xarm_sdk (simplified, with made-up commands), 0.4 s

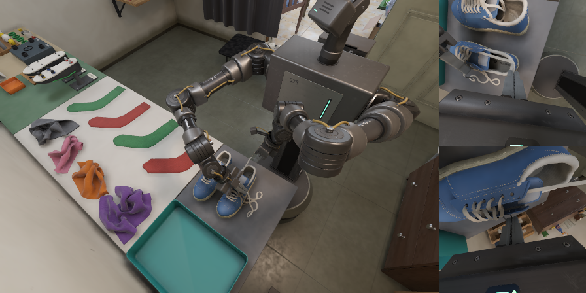R 472 -17 105, -29 59 -75, -95 -9 29, 1. L 332 -52 140, 27 -23 -93, -96 -8 -26, 0. Base. Camera 767 147 920, -41 -39 -83, -65 76 -4
right.set_servo_cartesian([472.4, -16.6, 104.8, 158.9, 36.2, -97.2])
right.set_gripper_position(11)
left.set_servo_cartesian([331.9, -51.9, 139.6, -164.5, -14.4, -88.9])
left.set_gripper_position(2)
base.move(0.0, 0.0, 0.0)

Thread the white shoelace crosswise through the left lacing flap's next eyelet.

right.set_servo_cartesian([472.7, -22.9, 100.7, 158.9, 36.2, -97.2])
right.set_gripper_position(0)
left.set_servo_cartesian([331.8, -52.1, 139.7, -164.5, -14.4, -89.0])
left.set_gripper_position(3)
